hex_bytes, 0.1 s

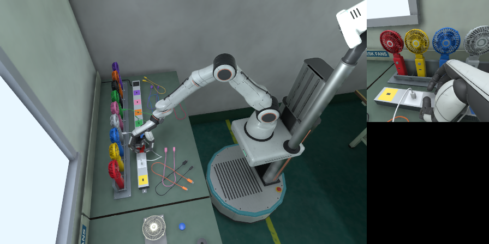R -245 1075 663, 0 78 -62, -100 -5 -7, 7, tips 24 46 154, 25 88 156, 9 61 104, -14 57 90, -30 55 85. Base. Camera 1137, -1 77 64, 100 1 0

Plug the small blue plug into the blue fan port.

7FB8017D3800800800F348008008008008008008008008008017FF810800800800800800800
